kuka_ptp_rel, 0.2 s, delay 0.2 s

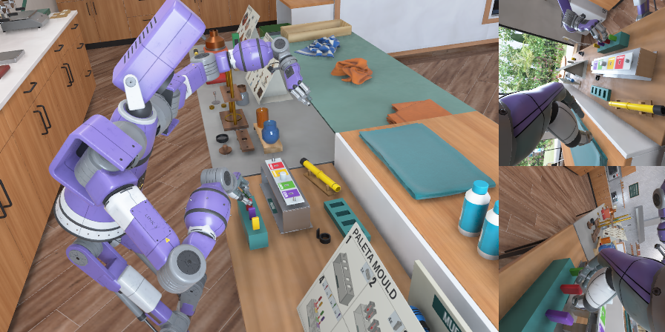R joints 73 25 -78 128 40 -58 -34, 333 122 108, 52 27 -81, -45 89 1, 22, tips 15 28 124, 24 65 125, 6 65 126, -10 41 66. L joints 100 89 -64 74 135 -75 -122, 487 501 292, 64 0 -77, 0 100 0, 16, tips 15 -25 125, 15 -69 125, 6 -43 74, -10 -40 66. Torso joints 411. Base. Camera 658 -947 926, -24 82 -53, 97 23 -8

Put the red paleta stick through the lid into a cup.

R: PTP_REL {A1 -0.05, A2 0.08, A3 -0.03, A4 -0.05, A5 -0.01, A6 0.12, A7 -0.08}
R: GRIP(22.3)
